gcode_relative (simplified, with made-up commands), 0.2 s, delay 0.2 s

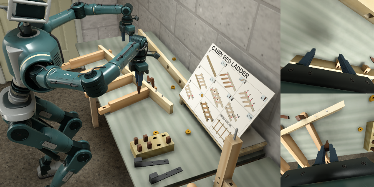R 471 -301 168, 0 -1 -100, 8 -100 1, 14. L 584 212 114, -4 -1 -100, 23 -97 0, 75. Base. Camera 69 -1371 964, 28 74 -60, 93 -36 0

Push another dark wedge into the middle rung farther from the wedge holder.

T1 G91 G1 X4.0 Y47.6 Z-0.2 A0.3 B0.1 C1.4 S0.4
